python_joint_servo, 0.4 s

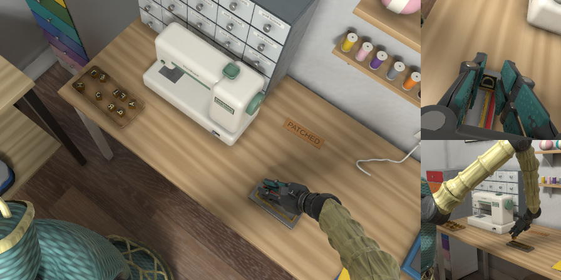R joints 155 44 -16 120 18 -37 52, 569 -379 86, 15 67 -73, 98 -21 1, 23. Torso joints 542. Camera 176 -281 1286, 36 11 -93, 44 -90 6
arm.servo_j([2.697, 0.765, -0.283, 2.095, 0.318, -0.641, 0.906])
arm.gripper.move(0.023)
torso.move(0.542)

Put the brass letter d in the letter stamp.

arm.servo_j([2.696, 0.766, -0.280, 2.103, 0.320, -0.631, 0.904])
arm.gripper.move(0.014)
